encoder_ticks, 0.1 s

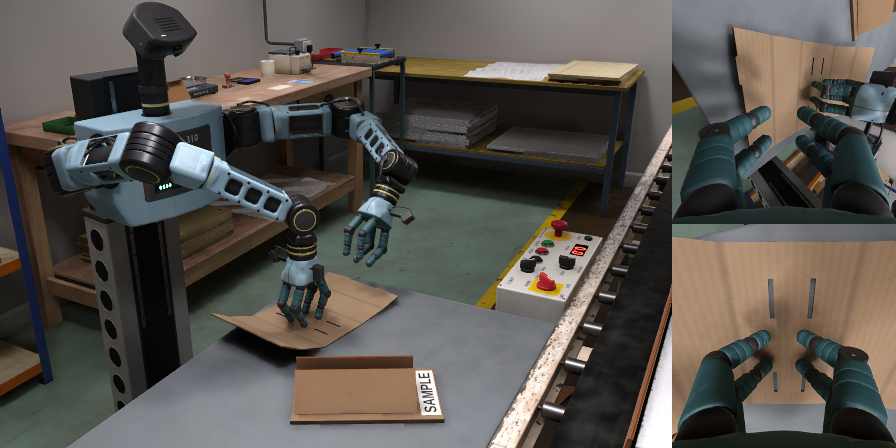R joints 109 0 -131 75 -56 59 147, 496 -1 18, 0 0 -100, -1 100 0, 26, tips 19 -21 131, 19 21 131, -19 21 131, -19 -21 131. L joints 94 60 -104 94 -50 61 -71, 495 180 89, 0 -64 -76, 0 -76 64, 26, tips 18 21 131, 19 -21 131, -19 -22 131, -19 21 131. Torso joints 595. Base. Camera 1392 -912 708, -62 70 -36, 75 66 -2
3291,2050,554,2905,1410,2718,3726,26,19,-21,131,19,21,131,-19,21,131,-19,-21,131,3120,2735,859,3114,1476,2740,1244,26,18,21,131,19,-21,131,-19,-22,131,-19,21,131,595,0,0,2048

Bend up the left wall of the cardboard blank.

3278,2042,549,2894,1407,2715,3725,34,19,-20,131,19,30,133,-19,31,133,-19,-24,132,3045,2753,882,3064,1556,2733,1121,26,18,21,131,19,-21,131,-19,-22,131,-19,22,131,594,0,0,2048
